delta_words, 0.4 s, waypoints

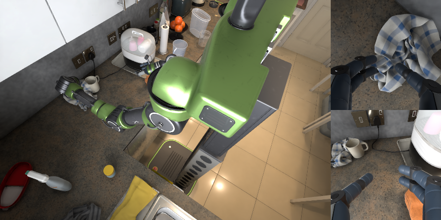R -99 772 792, -69 57 45, 54 0 84, 45, tips 0 -32 145, 12 31 146, -12 31 146. L -499 887 658, -25 96 14, 6 -13 99, 32, tips 0 25 146, 12 -24 147, -12 -24 146. Base. Camera 1903, 7 84 54, 100 -9 0

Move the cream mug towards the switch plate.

R right 0 open 1t500500500i500500500m500500500 L left 6 down 27 away 8 tipaway 1 ccw 28 tipright 10 close 1t500500500i500500500m500501500 B500500500
